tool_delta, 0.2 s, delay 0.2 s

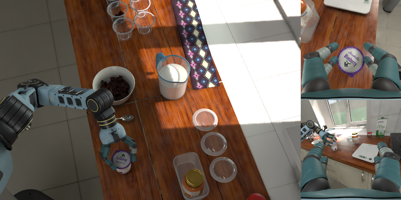R -262 1178 133, 71 7 70, 68 14 -72, 112, tips 19 -66 131, 19 66 131, -19 66 131, -19 -66 131. L -126 1298 521, 29 73 -63, -91 0 -42, 53, tips 19 35 131, 19 -35 131, -19 -39 131, -19 39 131. Camera 2240, -2 86 50, 100 3 0

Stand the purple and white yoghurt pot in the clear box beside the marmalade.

R500500500500500500500 L560465464497500503501t500500500i500499500m500516498r500484498
